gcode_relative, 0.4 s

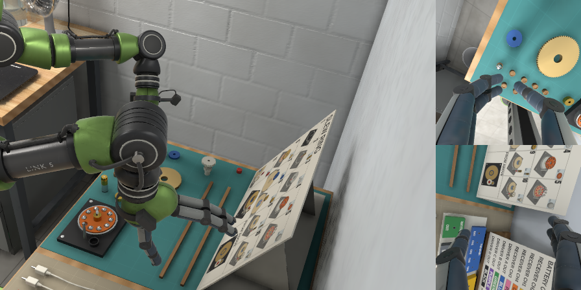R 639 -47 234, 59 19 -78, 75 23 62, 126, tips 0 -75 146, 12 74 147, -12 74 147. L 403 394 65, 0 -1 -100, 34 -94 1, 18, tips 0 18 146, 12 -17 146, -12 -17 147. Camera 736 -551 854, -11 77 -62, 97 23 11

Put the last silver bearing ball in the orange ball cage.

T1 G91 G1 X0.1 Y0.6 Z0.0
T2 G91 G1 X0.8 Y8.5 Z-14.2 A0.5 B0.0 C2.1 S18.1
